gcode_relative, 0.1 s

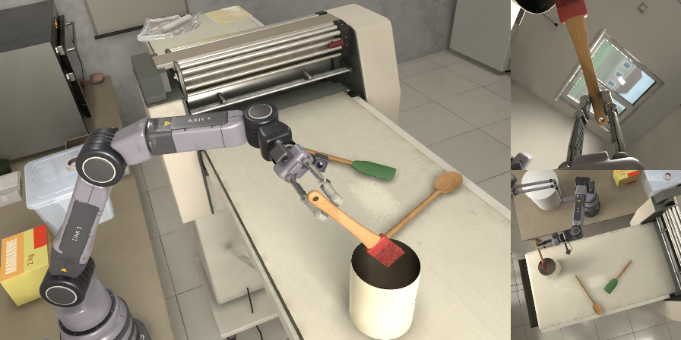R 454 -352 277, 7 -99 -11, 79 -2 61, 16. Camera 253 -750 678, 21 77 -60, 93 -35 -12

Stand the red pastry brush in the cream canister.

G91 G1 X5.8 Y-0.7 Z-17.2 A0.0 B1.3 C0.3 S0.0
